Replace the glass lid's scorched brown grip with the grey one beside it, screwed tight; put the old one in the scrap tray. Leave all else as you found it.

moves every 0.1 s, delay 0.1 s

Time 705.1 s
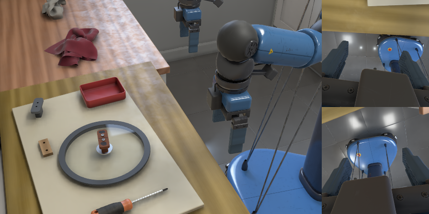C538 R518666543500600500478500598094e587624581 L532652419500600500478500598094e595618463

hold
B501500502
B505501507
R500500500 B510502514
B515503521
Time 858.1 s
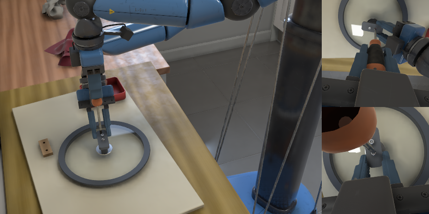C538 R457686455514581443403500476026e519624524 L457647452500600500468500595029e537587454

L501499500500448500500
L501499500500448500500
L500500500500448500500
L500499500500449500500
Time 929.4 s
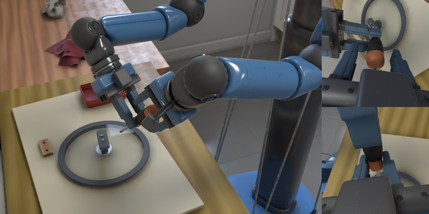C538 R485652429549571449428500431027e515621512 L490639423455574549552567447060e581619436

L530479467499500502500
R500501498501503500500 L533489465498501503500
R499502496503507500500 L534496464497501504500
R497504493506512499500 L530499468498500504500
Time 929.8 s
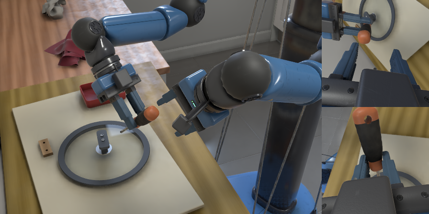C538 R484653428548571449426501433027e515621512 L504631408452574548549568445060e585619431

R496507490509516499500 L523500476498500503500
R495509489510519499500 L514500485
R495509489510521498500
R495509489510521498500
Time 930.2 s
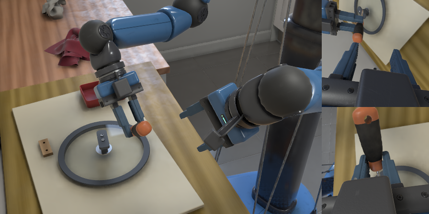C538 R483656424536578448411510455027e516621511 L513631399449573546546568443060e590619428

R494509489510520499500 L500499501
R495508489510520499500
R496508489511521498500
R496509490511521498500
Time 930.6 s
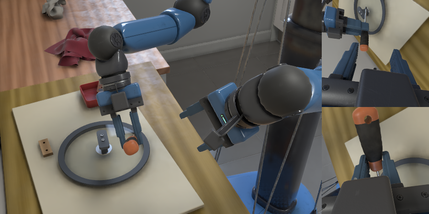C538 R480660419522585452402517487027e518621509 L512631399450573546547568443060e590619428

R495509490510521499500 L500500500
R495508490510521499500
R496509491511520498500
R496508491511520498500
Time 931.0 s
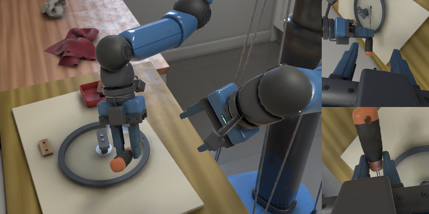C538 R478665414510592462404519521027e517619504 L512631399450573546547568443060e590619428

R496508490510521498500
R496508490510521499500
R497508491510521499500
R497508491511521498500
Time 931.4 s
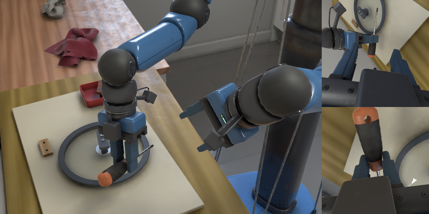C538 R477669410502597475416515553027e515615495 L512631399450573546547568443060e590619428

R497508491511520498500
R497507491510520499500
R498507492509520499500
R498505493508517499500
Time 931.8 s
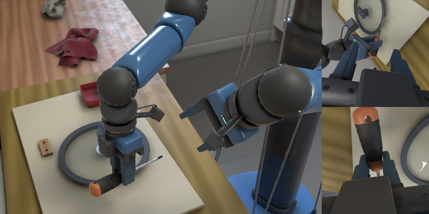C538 R475673406499600491437506578027e512607483 L512631399450573546547568443060e590619428

R499503495507512499500
R499502497504507499500
hold
R500499501500501500500
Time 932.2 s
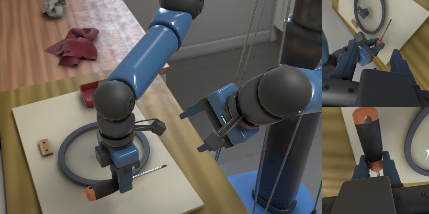C538 R475675404500600500451500587027e509599474 L512631399450573546547568443060e590619428

hold
hold
R501502500 L500502500
R501508500e500509500 L500509500e500509500
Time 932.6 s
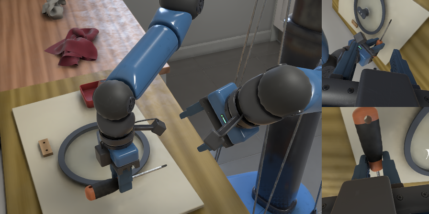C538 R475675404500600500451500587027e509599474 L512631399450573546547568443060e590619428

R500516500e500518500 L501517500e500518500
R500522500e500521500 L500522500e501522500
R500524499e499519498 L500524500e501521501
R500523500e499519499 L500524501e501521501
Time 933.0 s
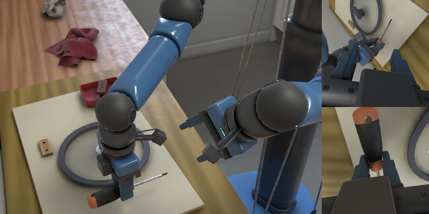C538 R475683404500600500451500587027e509605474 L512639399450573546547568443060e590626428

R500518500e500521501 L500518500e500520500
R500509500e501520502 L500510500e498517498
hold
L501499501
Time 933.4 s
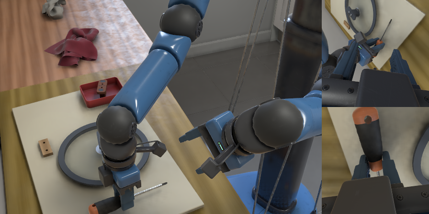C538 R475690404500600500451500587027e509613474 L512646399450573546547568443060e590634428

hold
hold
hold
R500507501
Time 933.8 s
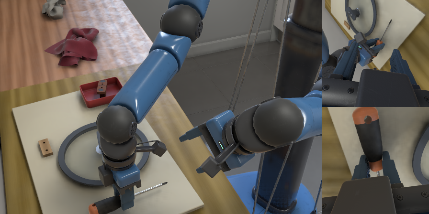C538 R475690404500600500451500587027e509614474 L513646399450573546547568443060e590634428

R501513501 L500500500
R500510500
R500506500
R500504500
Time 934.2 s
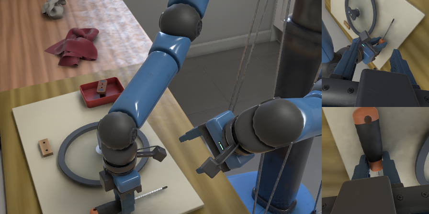C538 R475694404500600500451500587027e509613473 L512646399450573546547568443060e590634428

R501504501
hold
hold
hold
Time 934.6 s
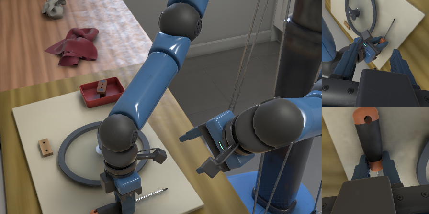C538 R475695404500600500451500587027e508612473 L512646399450573546547568443060e590634428

R500500500500500499519
hold
hold
hold
R500499500
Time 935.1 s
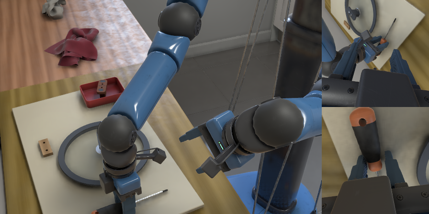C538 R475695404500600500451501587042e508611472 L512646399450573546547568443060e590634428

hold
R500494500
R500485500
R502476501
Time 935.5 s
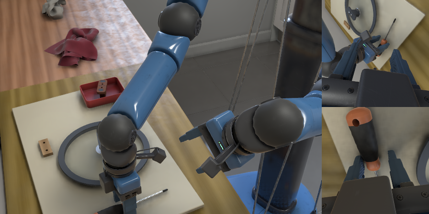C538 R475694404501600500451501587046e508612473 L512646399450573546547568443060e590634428

R505469503
R511465505
R518464507
R520468507
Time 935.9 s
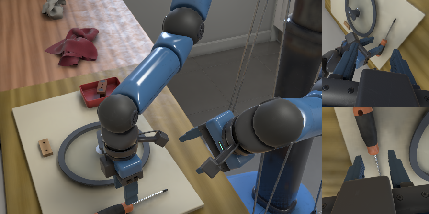C538 R477681405500600499451501587046e511617477 L512646399450573546547568443060e590634428

R517476506
R511485504
hold
hold
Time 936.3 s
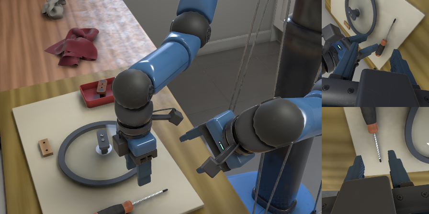C538 R484670407500600499451501587046e515622481 L513646399450573546547568443060e590634428

R500500500
hold
hold
hold
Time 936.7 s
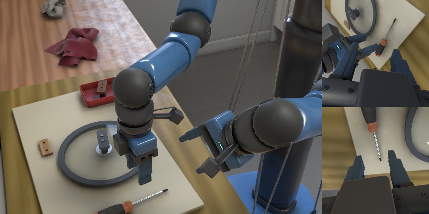C538 R484670407501600500451501587046e515621481 L512646399450573546547568443060e590634428

hold
hold
hold
hold
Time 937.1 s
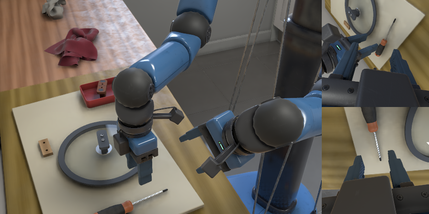C538 R484670407501600500451501587046e515621481 L513646399450573546547568443060e590634428

hold
hold
hold
hold
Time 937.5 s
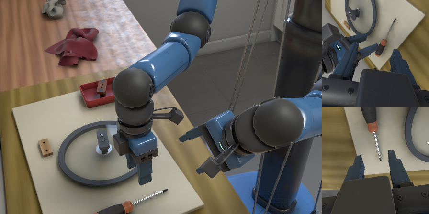C538 R484670407501600500451501587046e515621481 L512646399450573546547568443060e590634428

done
